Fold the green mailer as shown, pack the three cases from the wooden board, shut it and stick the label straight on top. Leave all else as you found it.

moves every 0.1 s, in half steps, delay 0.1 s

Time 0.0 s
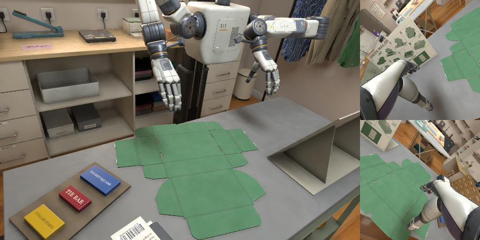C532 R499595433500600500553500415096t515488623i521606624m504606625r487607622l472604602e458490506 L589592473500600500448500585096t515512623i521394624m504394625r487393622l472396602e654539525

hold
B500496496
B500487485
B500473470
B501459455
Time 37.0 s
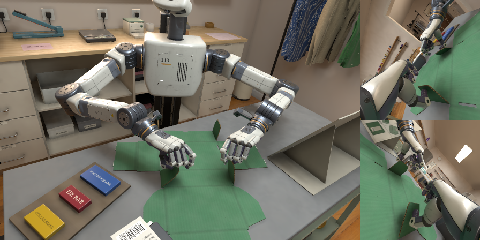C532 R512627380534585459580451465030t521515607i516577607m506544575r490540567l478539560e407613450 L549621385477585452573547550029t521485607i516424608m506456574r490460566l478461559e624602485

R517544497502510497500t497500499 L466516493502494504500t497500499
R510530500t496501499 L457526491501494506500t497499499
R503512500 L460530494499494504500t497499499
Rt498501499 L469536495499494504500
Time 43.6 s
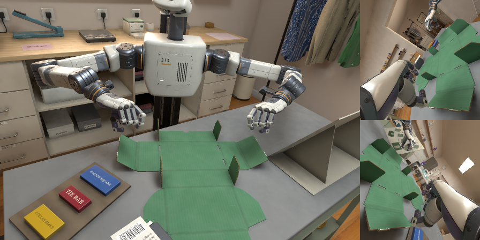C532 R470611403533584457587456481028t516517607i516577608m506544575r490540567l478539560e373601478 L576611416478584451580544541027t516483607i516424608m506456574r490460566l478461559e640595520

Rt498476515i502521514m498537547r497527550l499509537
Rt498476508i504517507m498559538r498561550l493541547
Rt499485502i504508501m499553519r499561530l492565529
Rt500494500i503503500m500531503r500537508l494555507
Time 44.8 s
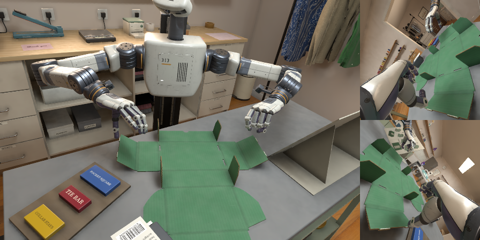C532 R470611403534584457587455481083t515496624i521592625m504597625r488597622l472596607e373601479 L572611416481587455576542549027t516483607i516424608m506456574r490460566l478461559e639595518

R490506503500498497500t500512500i500494500m500487500r500488500l500489502 L446504496525466503500e486484451
R490504503500498497500t500511500i500495500m500488500r500488500l500494501 L449502496525466503500e484484444
R490506503500498497500t500504500i500496500m500495500r500495500l500496500 L448504497525466503500
R489506505500498497500t500504500m500496500r500497500 L448504497523468502500
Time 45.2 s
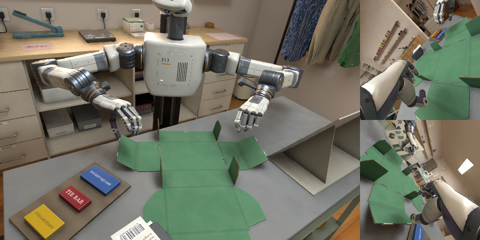C532 R468612404536583457587453482056t515511624i521582625m504582625r488582622l472584609e371601482 L561612416490594468560532573027t516483607i516424608m506456574r490460566l478461559e636591506

R490506503500498497500i500498500m500499500 L446504496522468504500
R490504503498498496500t500513499i500494500m500496500 L449504496522468504500
R490506503500498497500t500503500i500498500m500499500 L449504496525468503500
R489504505500498497500t500499500i500501500 L449504496523468502500
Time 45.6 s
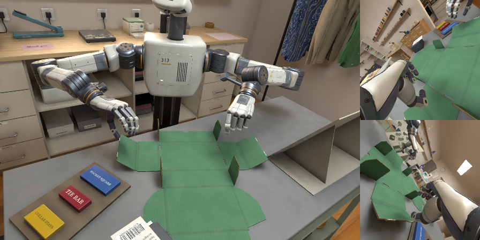C532 R466613405539582457586451484044t515518624i521577625m504579625r488580622l472581609e370602484 L551613416493598481542520589027t516483607i516424608m506456574r490460566l478461559e629589492

R489506505501498496500i500503500m500501500 L449506496523468502500
R489506502 L451510497522470504500
R489506502500498497500 L461526496520474502500
R490504503500496497500 L470546498514480500500
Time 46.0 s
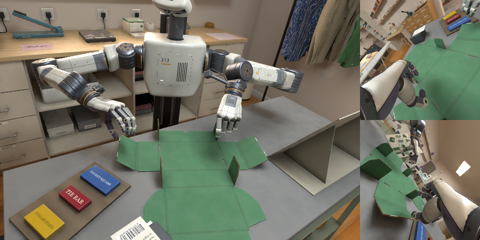C532 R464614405541581458585449485049t515515624i521579625m504579625r488580622l472581609e369602486 L541615415493600496521506598027t516483607i516424608m506456574r490460566l478461559e620587480

R492504504500496497500 L482572497509488501500e487522483
R492504504500498497500 L491588499e500532497
R490506503500498497500 L499588502
R490506503498498496500 L502576501
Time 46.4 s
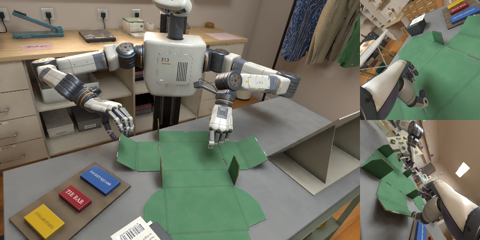C532 R462615406543580458584448487049t515515624i521579625m504579625r488580622l472581609e368603488 L538630415493600501514500599027t516483607i516424608m506456574r490460566l478461559e619592478

R490506503 L500558500
R492514504500498497500 L500546500
R499526504 L499526502
R508542503 L500516500
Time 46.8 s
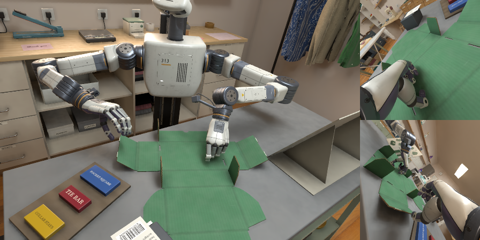C532 R460617407545579458583446489049t515515624i521579625m504579625r488580622l472581609e368604490 L538639415493600500514501599027t516482606i516424607m506456574r490460566l478461559e619596479

R522550501
R533550502
R545540503
R552526503e516510474 Lt501502500
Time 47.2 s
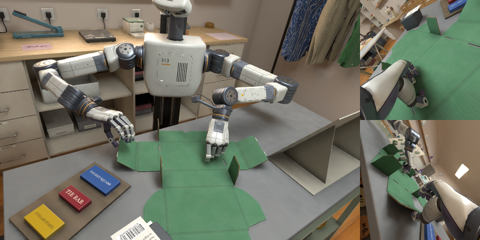C532 R465626408546579458583446489049t515515624i521579625m504579625r488580622l472581609e369608488 L538639415493600500514501599026t516482606i516424607m506456574r490460566l478461559e619596478

R555518502e514502473
R554514504
R539500504 Li500499501
R522486501
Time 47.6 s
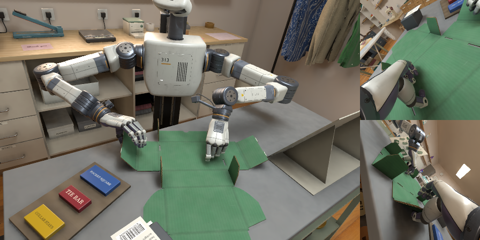C532 R475629409546579458583446489050t515514624i521579625m504579625r488580622l472581609e372608483 L538639415493600500514501599027t516482606i516424607m506456574r490460566l478461559e619596478

hold
hold
R501500498t501504500 Lt502502501
hold
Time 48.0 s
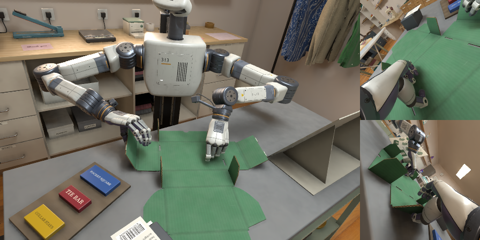C532 R477627409545579458583446489053t514511624i521579625m504579625r488580622l472581609e372608482 L538639415493600500514501599027t516482606i516424607m506456574r490460566l478461559e619596478

Rt501505500 Lt502503501i500498501
Rt501505500
R502496497t501506500 Li499498501
R507486497t502506500
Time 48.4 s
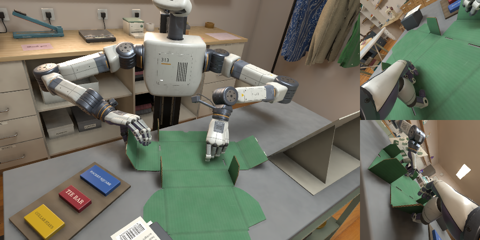C532 R477627409546579458583446489052t514512624i521579625m504579625r488580622l472581609e372608482 L538639415493600500514501599027t516483606i517424608m506456574r490460566l478461559e619596479

R511474498
R516470499
R522466501500500503500
R529462501502500504500
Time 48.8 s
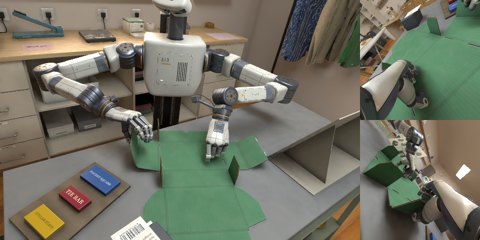C532 R479622409545579458583446489050t515514625i521579625m504579625r488580622l472581609e373606480 L538639415493600500514501599027t516483606i516424608m506456574r490460566l478461559e619596478

R540458502503500507500t502505499
R549460503503500510500t502505499
R558468505501500513500
R565476505502500514500
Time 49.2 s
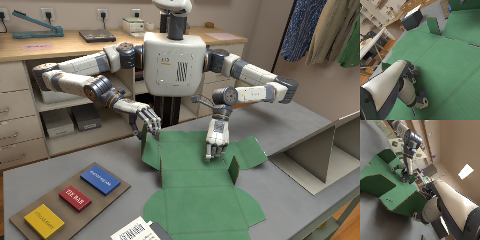C532 R485615410542581459586450488049t515515624i521579625m504579625r488580622l472581609e377603474 L538639415493600500514501599027t516483606i516424608m506456574r490460566l478461559e619596478

R565482505502500514500e549478442
R561484504504502515500 Lt503502501
R536482501505504513500t502501500
R499474494506508512500t502501501 Li500498501
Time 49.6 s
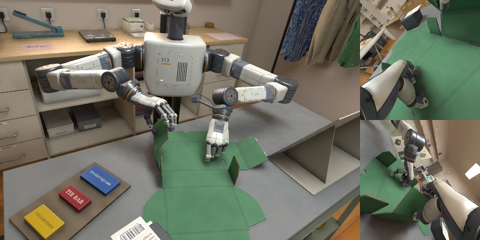C532 R498611412532586461591460487047t515516624i521579625m504579625r488580622l472581609e388598461 L538639415493600500514501599028t516483607i516424608m506456574r490460566l478461559e619596478

R459466488507514510500t502488501i500512500m500512500r500511500l501508500 Li499498500
R436462483510518514500t502473500i500523500m500523500r500519500l500518496
R430462484513520519500t502468496i500525499m500524500r500522500l500519494 L499504502
R435462488518522523500t500477496m500517500 L499484502t502502500
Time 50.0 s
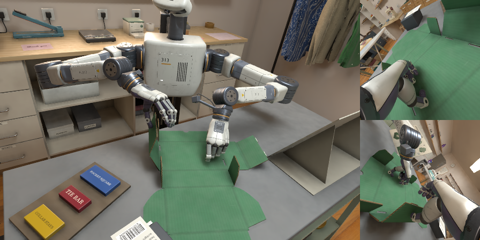C532 R490604410520591463592470476082t517499625i521597626m504595626r488594622l472594607e386592462 L538639415493600500514501599028t516483607i516423608m506456574r490460566l478461559e619596478

R455466495520522527500t498493498r500508500l500508496 L500460503500504497500t501495500i501504500
R483470507520520527500t498502501r500505500 L503442507496508495500t499494499
R508476516522518528500 L505438513496516492500i501505500
R523478519523518526500 L509438519497526488500t499497500i500505500
